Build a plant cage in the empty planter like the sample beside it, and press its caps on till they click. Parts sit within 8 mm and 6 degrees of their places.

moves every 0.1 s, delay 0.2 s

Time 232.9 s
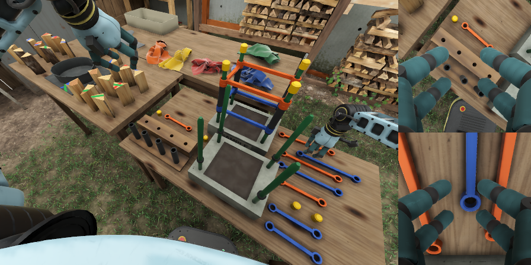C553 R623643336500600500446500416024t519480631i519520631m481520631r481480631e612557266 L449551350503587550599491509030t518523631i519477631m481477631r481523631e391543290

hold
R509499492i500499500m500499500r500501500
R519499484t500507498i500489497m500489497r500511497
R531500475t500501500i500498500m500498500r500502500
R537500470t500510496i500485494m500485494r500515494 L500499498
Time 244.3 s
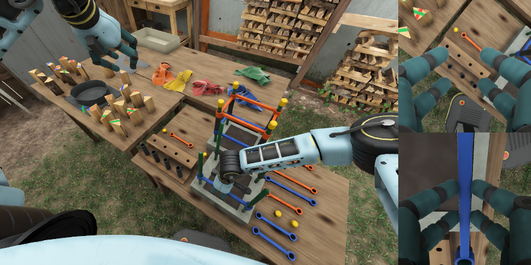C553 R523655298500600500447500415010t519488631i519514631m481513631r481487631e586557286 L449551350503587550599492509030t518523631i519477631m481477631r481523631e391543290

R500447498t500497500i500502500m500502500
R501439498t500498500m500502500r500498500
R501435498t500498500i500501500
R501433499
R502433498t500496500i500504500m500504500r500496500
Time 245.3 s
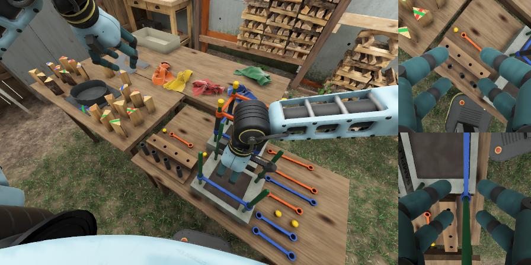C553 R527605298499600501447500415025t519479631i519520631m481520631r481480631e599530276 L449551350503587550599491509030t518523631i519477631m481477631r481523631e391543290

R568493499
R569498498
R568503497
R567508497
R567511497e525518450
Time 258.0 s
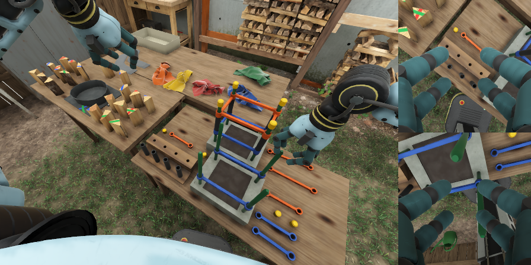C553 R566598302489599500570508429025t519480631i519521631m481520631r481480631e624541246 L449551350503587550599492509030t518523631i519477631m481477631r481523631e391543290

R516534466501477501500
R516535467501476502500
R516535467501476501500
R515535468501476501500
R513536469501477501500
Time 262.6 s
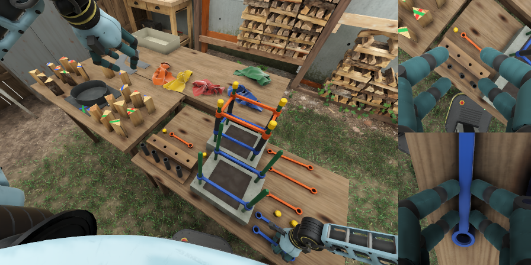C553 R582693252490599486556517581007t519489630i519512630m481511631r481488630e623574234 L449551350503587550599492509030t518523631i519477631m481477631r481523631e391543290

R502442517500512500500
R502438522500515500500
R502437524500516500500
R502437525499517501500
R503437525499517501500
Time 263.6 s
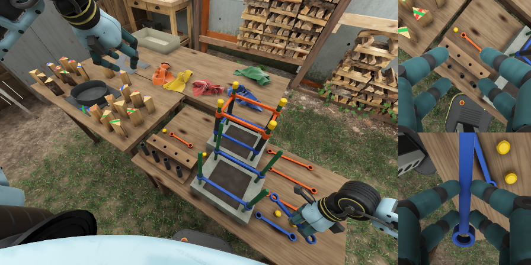C553 R585643270485599492584517552007t519489630i519512630m481511631r481488630e627554215 L450551350503587550599492509030t518523631i519477631m481477631r481523631e391543291

R502437525499518500500
R501437525499518501500
R495439527500518501500
R488442531500518500500
R476449534500519500500e501494542 Le500500499
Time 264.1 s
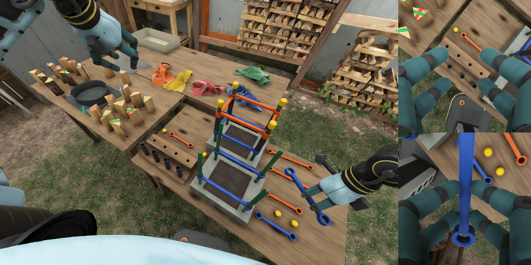C553 R585613282483598496595517525007t519489630i519512630m481511631r481488630e628551216 L450551350503587550599492509030t518523631i519477631m481477631r481523631e391543291

R465457536500519500500
R455468536500518500500
R448478535500516500500
R444485534500516501500
R441489532501515501500
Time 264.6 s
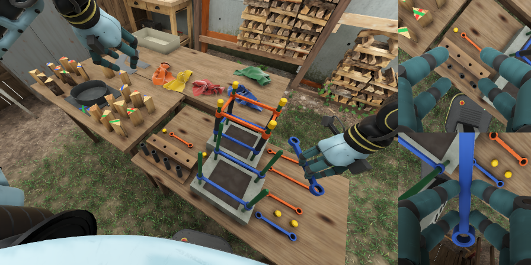C553 R570595298483599500599517499007t519489630i519512630m481511631r481488630e626548238 L449551350503587550599492509030t518523631i519477631m481477631r481523631e391542290

R440493530501516501500e473490559
R438496528501516500500
R437500525501516500500
R436504522501516501500
R436507520501516501500
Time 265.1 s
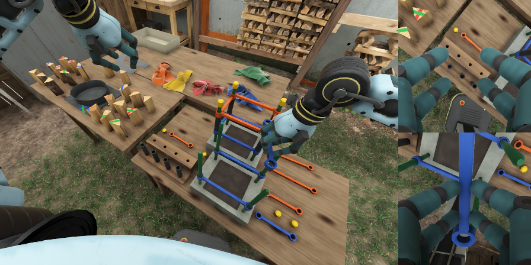C553 R547592310484599503596516478007t519489630i519512630m481511631r481488630e614544264 L449551350503587550599492509030t518523631i519477631m481477631r481523631e391542290

R437510517501517501500
R439511516501516501500
R444511513502515501500
R456509510502512501500
R469506506501508501500
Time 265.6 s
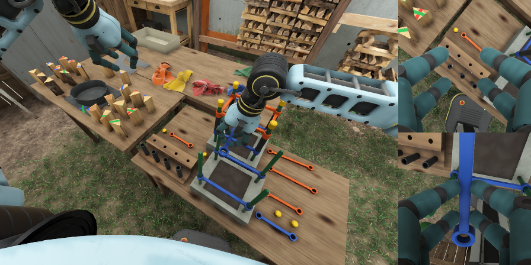C553 R519596319485599507588516455007t519489630i519512630m481511631r481488630e594544282 L450551350503587550599492509030t518523631i519477631m481477631r481523631e391542290

R484503503501504501500
Rt500507498m500485493r500513495
hold
hold
hold
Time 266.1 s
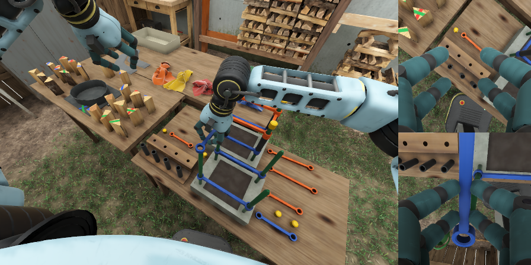C553 R509598322486599510583517447007t519489631i519512630m481511631r481488630e587544286 L450551350503587550599492509030t518523631i519477631m481477631r481523631e391542290

R500507499500499501500
R501514499499497501500
R502519499
R502520499e499507501
R501525498
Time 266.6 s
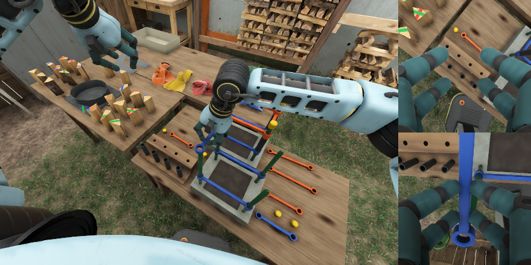C553 R509602322485598508584518449007t519489631i519512630m481511631r481488631e587546286 L450551350503587550599492509030t518523631i519477631m481477631r481523631e391542290

R501531498
R501542498
R501551499
R501558499
R501560499
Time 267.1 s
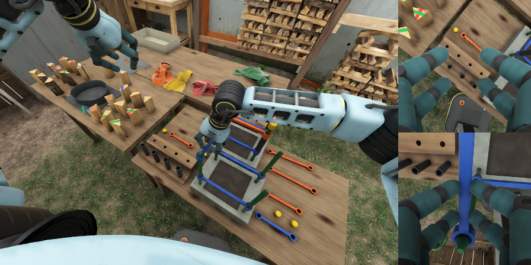C553 R509616322485598508584517449007t519489631i519512630m481511631r481488631e587553286 L450552350503587550599492509030t518523631i519477631m481477631r481523631e391543290

R501560498
R501558498501499500500
R501550498
R501541498
R501529499
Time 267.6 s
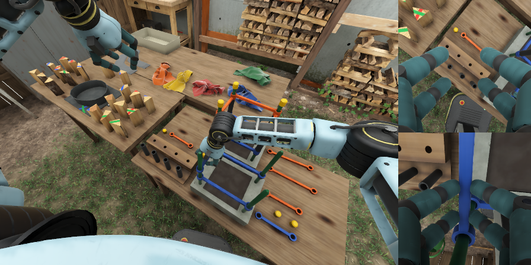C553 R509642322485599508585517450007t519489631i519512630m481511631r481488631e583566286 L450552350503587550599492509030t518523631i519477631m481477631r481523631e391542290

R501519499
R501510499
R501504499
hold
hold
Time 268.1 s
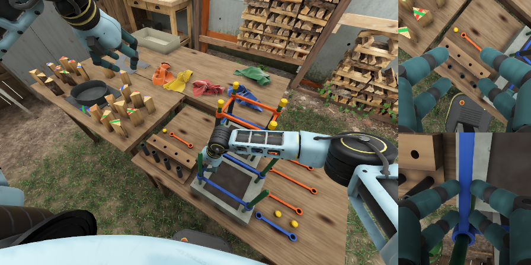C553 R509653322485598508585517450007t519489631i519512630m481511631r481487631e581570285 L450552350503587550599492509030t518523631i519477631m481477631r481523631e391542290

Rt500504499i500493498m500493497r500507498
R501497499t500501500i500501500m500501500r500501500
R501488499t500498500i500502500m500502500r500498500
R501476499t500496500i500504500m500504500r500496500
R501460499t500491500i500507500m500508500r500492500e507478504
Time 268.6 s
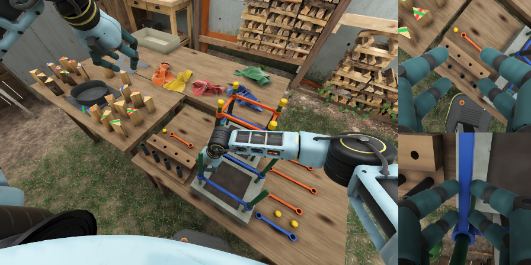C553 R509652322485598508585517450009t519488631i519514631m481512631r481486631e582570285 L450552350503587550599492509030t518523631i519477631m481477631r481523631e391543290

R501447498i500507500
R500438498i500504500r500496499
R500434499t500499500r500499500
R500433499
R502434498499501500500
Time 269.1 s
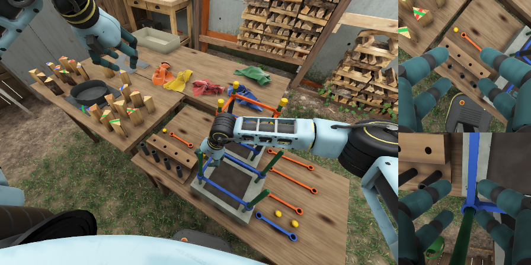C553 R509632322484598509585518450025t519479631i519521631m481520631r481479631e586557286 L450551350503587550599492509030t518523631i519477631m481477631r481523631e391542290

R511441492499504500500
R521451486499508500500
R536469477500514500500
R548486470500519500500
R555497466499522500500
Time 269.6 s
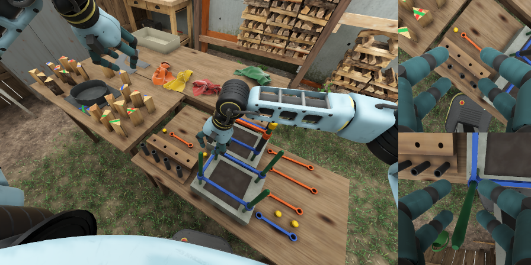C553 R513607319485598510581518445025t519479631i519521631m481521631r481479631e594547282 L450551350503587550599491509030t518523631i519477631m481477631r481523631e391542290

R557501464499523499500e548496459
R559502467499523499500
R559504473499523499500
R557512482499522500500
R553522490499521499500
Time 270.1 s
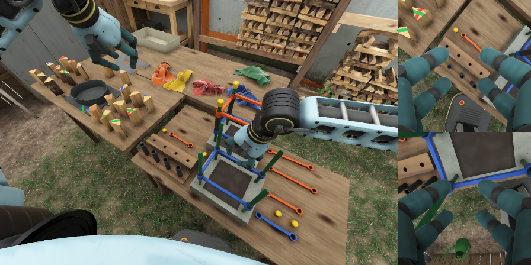C553 R537605306489598515559519422025t519480631i519521631m481521631r481479631e614546264 L449551350503587550599492509030t518523631i519477631m481477631r481523631e391542290

R543537489499522499500
R532548483499522499500
R524555477499523500500e509517478
R521557474500523500500
R520558473500523499500
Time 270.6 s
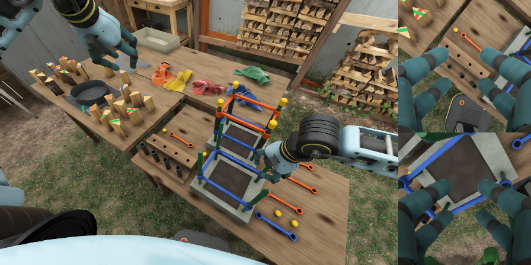C553 R557621299494598517527518405025t519480631i519521631m481521631r481479631e623553249 L449551350503587550599492509030t518523631i519477631m481477631r481523631e391542290

R520558473500522499500
R520558474500522499500
R520557474500523500500
R520557474500523500500
R520557474500523500500
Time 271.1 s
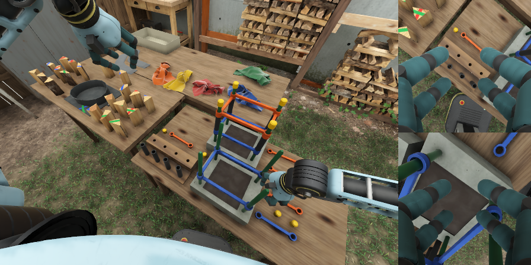C553 R565645290500598517497517402025t519480631i519521631m481521631r481479631e625562242 L449551350503587550599492509030t518523631i519477631m481477631r481523631e391542290

R520557474500522500500e496519496
R520557475500522499500e495520499
R519554476500521499500e494520500
R517550478500520500500e493520500
R513538482501516500500
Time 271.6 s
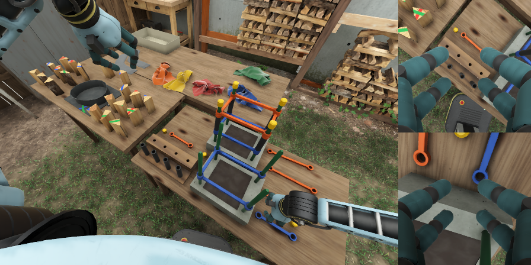C553 R575673278507599516461517410025t519480631i519521631m481521631r481479631e623571239 L450551350503587550599492509030t518523631i519477631m481477631r481523631e391542290

R509526487501511500500
R505514493
hold
hold
hold
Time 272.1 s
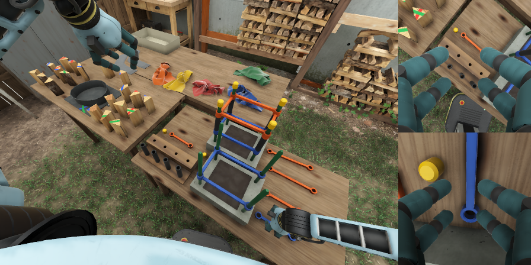C553 R579685273509598515447518417025t519480631i519521631m481521631r481479631e621576239 L450551350503587550599492509030t518523631i519477631m481477631r481523631e391542290

R499506499
R499513499500501500500
R499520499
R500522500t500506500i500496500m500495500r500506500
R500520499
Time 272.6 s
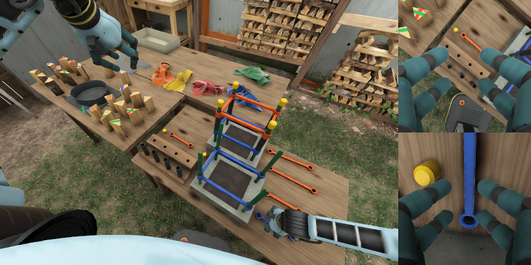C553 R579689273509598515446518418025t519480631i519521631m481521631r481479631e620578240 L450551350503587550599492509030t518523631i519477631m481477631r481523631e391542290

R500515499t500506499i500496500m500495500
R499509499t500506499i500496500m500495500r500506499
Rt500505500i500496500m500495500r500506500
Ri500496501
Rt500499500i500501500m500499500r500501500
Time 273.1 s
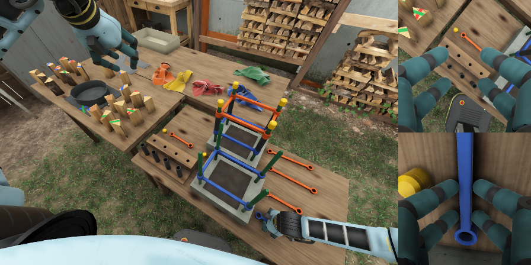C553 R579695273509598515446517418010t519488631i519515630m481514631r481487631e618582242 L450551350503587550599492509030t518523631i519477631m481477631r481523631e391542290

Rt500503498i500495498m500494498r500506497
R501500500t500507496i500490495m500489495r500512494
R501490500t500510496i500487495m500486494r500514493
R502478499500499500500t500508497e509485497
R505462499500495500500
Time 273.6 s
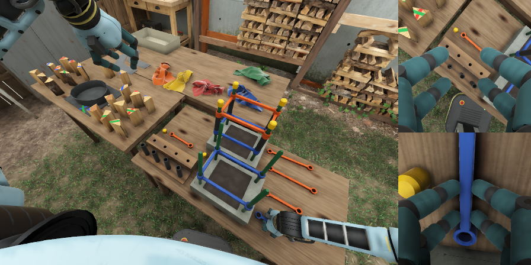C553 R579694273509598515446517417007t519490630i519514630m481513631r481489630e618582241 L450551350503587550599492509030t518523631i519477631m481477631r481523631e391542290

R510451499500490500500i500487495r500512495
R517443499500485499500
R522440499500482499500
R524438499500480500500
R524438499500479500500
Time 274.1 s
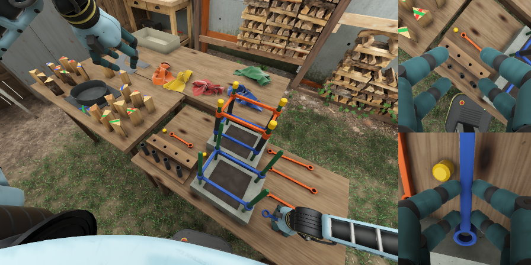C553 R584673273507598516460518410007t519490630i519513630m481513631r481489630e626567231 L449551350503587550599492509030t518523631i519477631m481477631r481523631e391542290

R524438499500478500500
R524438499500478500500
R524438499500478500500
R523438500500478500500e487483451
R520437502500478500500e485489458
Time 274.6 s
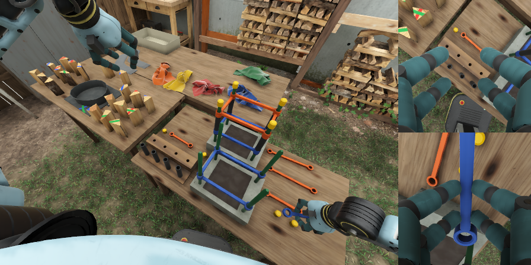C553 R596643273501598517493517402007t519490630i519513630m481513631r481489630e626552207 L449551350503587550599492509030t518523631i519477631m481477631r481523631e391542290

R514437505500477500500
R505436509500477500500
R498437512500477500500
R488439516500477500500
R480442519500477500500
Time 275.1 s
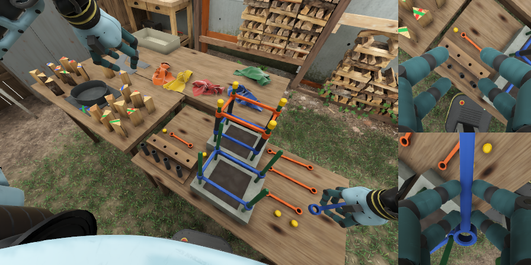C553 R600616277496598517526518405007t519490630i519513630m481513631r481489630e622549195 L450551351503587550599492509030t518523631i519477631m481477631r481523631e391542291

R471447521500477500500
R464454521499477500500
R456465520499477501500
R450477518500477501500
R444491515500477501500
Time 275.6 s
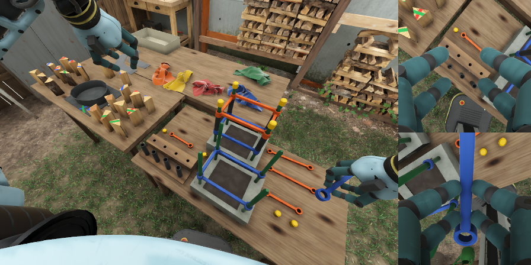C553 R588597285491599514554517417007t519490630i519513630m481513631r481489630e626549209 L450551351503587550599492509030t518523631i519477631m481477631r481523631e391542290

R440501513500477500500
R440508511500479500500e497499562 Le500500500
R444510509500481501500
R456508507501486501500
R469506504501490501500
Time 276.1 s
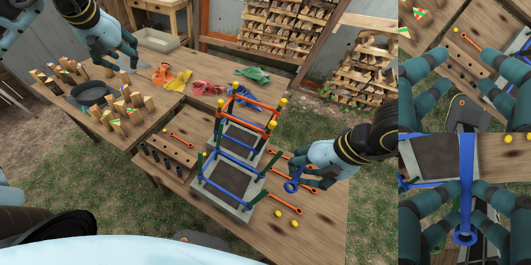C553 R563597291487599510578516439007t519490630i519513630m481513631r481489630e627549235 L450551350503587550599492509030t518523631i519477631m481477631r481523631e391542290

R483503501501494501500
hold
hold
hold
Rm500486493
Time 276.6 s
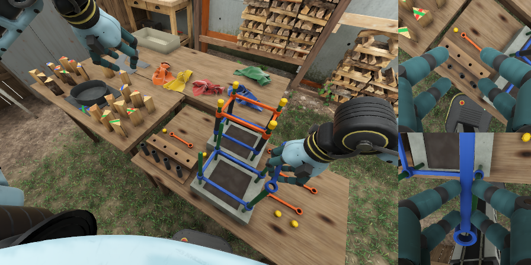C553 R555598292486598510583517447007t519490630i519513630m481513631r481489630e625549243 L449551350503587550599492509030t518523631i519477631m481477631r481523631e391542290

R500501499
R500507499500499500500
R500514499499498500500
R500518499
R501520499500499500500
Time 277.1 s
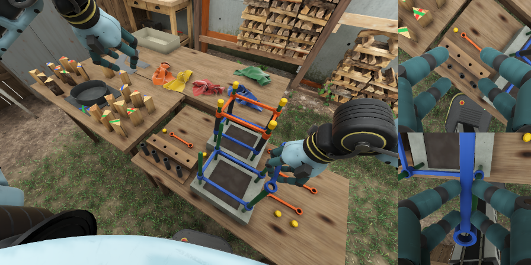C553 R555601292485598509583517448007t519490630i519513630m481512630r481489630e625550243 L450551350503587550599492509030t518523631i519477631m481477631r481523631e391542290

R500525498
R500531498
R500542498
R500551499
R500558499
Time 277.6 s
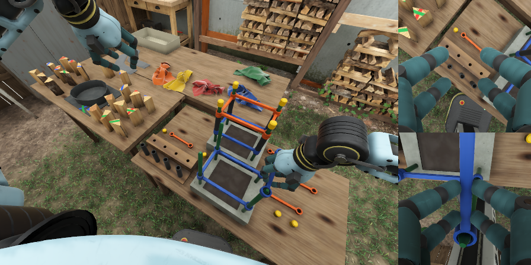C553 R555613292485599508584517448007t519490630i519513630m481512630r481489630e625554243 L450551350503587550599492509030t518523631i519477631m481477631r481523631e391542290

R500560499e496519506
R500560498e495517508
R500558498
R500550498
R500541498
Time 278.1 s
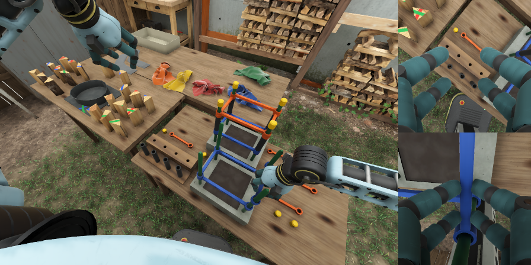C553 R555639292485599508584517448007t519490630i519513630m481512630r481489630e623563246 L449551350503587550599492509030t518523631i519477631m481477631r481523631e391542290

R500529498
R500519499
R500510499
hold
R500501499
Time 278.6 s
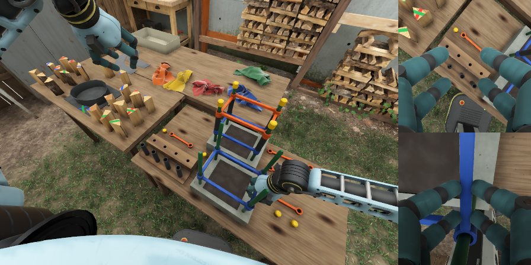C553 R555652292485599509584517449007t519490630i519513630m481512630r481489630e621568248 L449551350503587550599492509030t518523631i519477631m481477631r481523631e391542290

hold
hold
R500500499t500503499i500493498m500493498r500506498 L500510498497498499500t500505500i500495500m500495500r500505500
R500498499t500501500i500501500m500501500r500501500 L499523497494495497500
R500488499t500498500i500502500m500502500r500498500 L498540497491491495500
